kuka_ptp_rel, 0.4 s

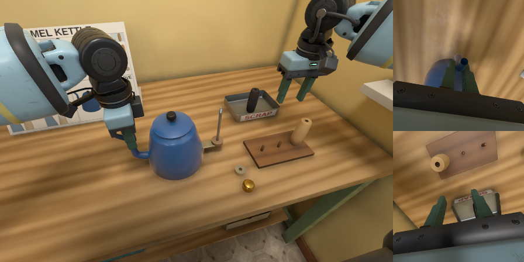R joints 134 56 -92 86 -85 97 -144, 564 -382 939, 1 0 -100, 10 100 0, 50. L joints 129 18 -91 86 97 -91 -19, 545 57 900, -1 0 -100, 100 6 -1, 14. Torso joints 328. Camera 218 -21 1231, 68 -18 -71, -25 -97 0

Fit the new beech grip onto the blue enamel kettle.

R: PTP_REL {A1 0.07, A2 9.63, A3 1.57, A4 12.76, A5 0.36, A6 1.33, A7 -2.11}
L: GRIP(9.5)
